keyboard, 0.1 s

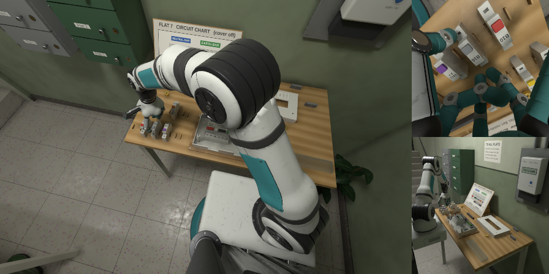R -228 665 420, -11 99 2, 23 0 97, 46, tips 0 -60 147, 111 -36 130, 10 13 147, -9 13 147, 20 7 93. Base. Camera 759, 0 90 44, 100 0 0

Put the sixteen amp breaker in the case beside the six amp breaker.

> x1
